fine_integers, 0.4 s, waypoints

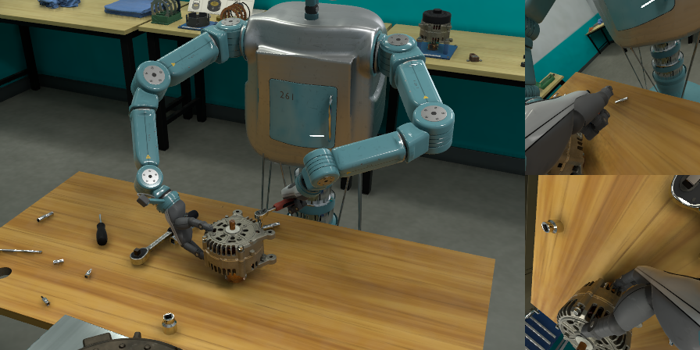R 579 -75 95, 13 99 -1, 3 -1 -100, 81, tips 30 1 125, 22 98 126, 4 95 126. L 430 101 106, -8 11 -99, 39 92 7, 0, tips 55 -100 78, 24 -41 55, 5 -41 53. Base. Camera 1672 509 958, -81 -33 -48, -37 93 -1
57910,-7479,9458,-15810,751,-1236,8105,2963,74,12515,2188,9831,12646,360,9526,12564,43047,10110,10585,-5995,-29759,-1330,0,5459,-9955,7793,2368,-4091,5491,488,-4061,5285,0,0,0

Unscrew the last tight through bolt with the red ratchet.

57644,-7447,9347,-15785,777,-1148,6551,2173,5339,11636,1977,6388,12756,456,7503,12364,45585,13316,10427,-10279,-28306,-1776,0,5435,-9959,7797,2345,-4777,5489,465,-4567,5229,-9,-45,-17
